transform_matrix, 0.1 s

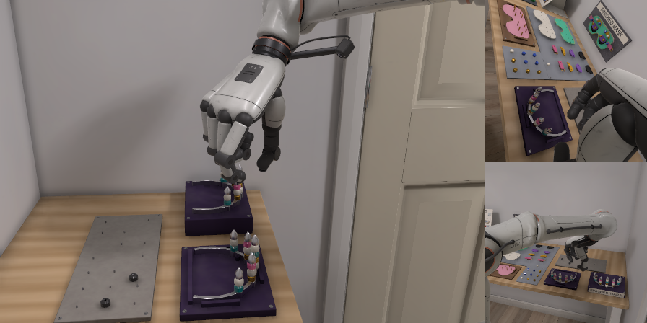R 455 -314 137, 1 -1 -100, 85 53 0, 26, tips 23 34 155, 24 100 156, 9 62 105, -14 57 94, -30 55 84. Base. Camera 737 351 440, -35 -87 -36, -93 37 1
matrix: -0.526 0.850 0.006 0.455 0.850 0.526 -0.009 -0.314 -0.010 0.001 -1.000 0.137; gripper: 0.026; thumb: 0.023 0.034 0.155; index: 0.024 0.100 0.156; middle: 0.009 0.062 0.105; ring: -0.014 0.057 0.094; little: -0.030 0.055 0.084
base: 0.000 0.000 0.000

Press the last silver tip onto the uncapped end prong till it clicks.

matrix: -0.526 0.851 0.001 0.454 0.851 0.526 -0.006 -0.314 -0.006 -0.002 -1.000 0.136; index: 0.023 0.099 0.156; middle: 0.009 0.062 0.106; ring: -0.014 0.057 0.093
